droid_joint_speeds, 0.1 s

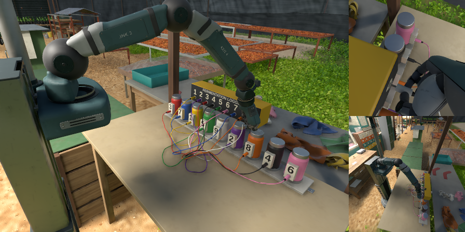R joints 14 64 71 29 87, 718 -129 1072, 32 54 -78, 0 -82 -57, 0, tips 18 34 106, 19 57 108, 6 40 64. Torso joints 925. Base. Camera 5 -672 1540, 46 76 -46, 85 -52 0

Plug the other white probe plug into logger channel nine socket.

[-0.01, 0.06, -0.14, 0.09, 0.02, 0.99, 0.000, 0.000, 0.000, 0.000, 0.000, 0.000, 0.000, 0.000, 0.000, 0.000, 0.000, 0.000, 0.00]
